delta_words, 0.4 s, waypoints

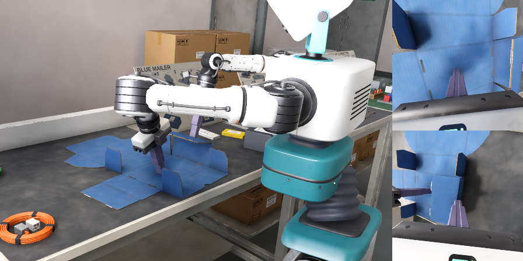R 24 452 1377, -17 96 -22, 57 28 77, 0. L -77 535 1238, 21 93 30, 55 -37 75, 0. Base. Camera 1350, 2 30 95, 100 -7 0

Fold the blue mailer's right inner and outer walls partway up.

R right 42 up 15 away 58 tipnear 2 tipleft 1 open 1 L down 15 near 1 tipnear 1 B500500500
